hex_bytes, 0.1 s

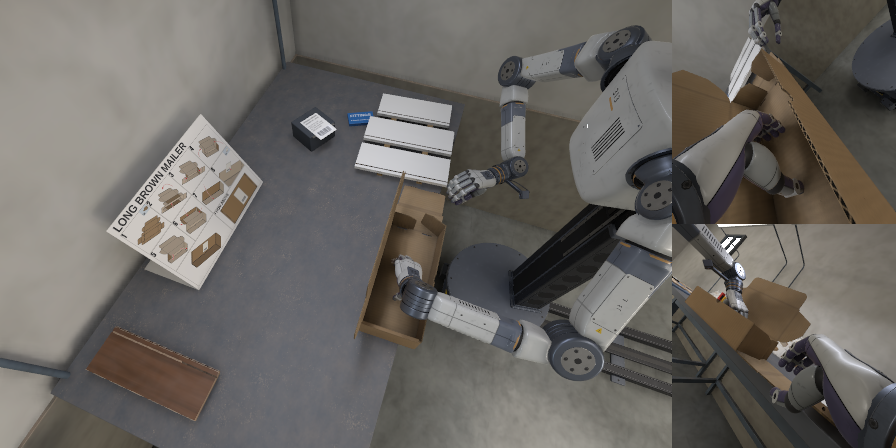R 391 950 645, -72 61 -31, -56 -79 -24, 34, tips 15 22 124, 21 71 125, 4 72 126, -12 72 122, -28 73 110. L 184 965 367, -25 96 10, -33 1 -95, 80, tips 14 1 124, 20 -94 125, 4 -94 125, -13 -95 121, -27 -94 107. Base. Camera 982, 0 86 50, 100 0 0

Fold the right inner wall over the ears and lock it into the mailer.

82C8CB80D8C28517B2A4D8008008008008008008008008008008008008008008008008008008008008002DC800800800800800800800800800800800800800800800800800800
